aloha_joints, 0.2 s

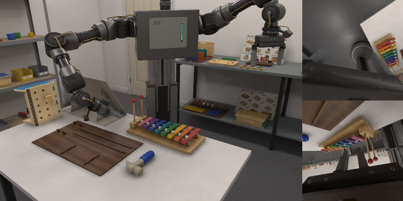R joints 76 63 -117 96 -35 43 21, 385 -308 142, -23 79 -57, -96 -28 0, 24. L joints 129 38 -130 97 -72 28 143, 536 353 401, 0 0 -100, 0 -100 0, 110. Torso joints 816. Base. Camera 1507 -284 643, -93 12 -36, 14 99 -3
[2.257, 0.655, -2.274, 1.697, -1.263, 0.493, 2.498, 1.00, 1.332, 1.092, -2.037, 1.667, -0.605, 0.756, 0.360, 0.22, 0.816, 0.000, 0.000, 0.000]

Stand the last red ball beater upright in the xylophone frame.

done
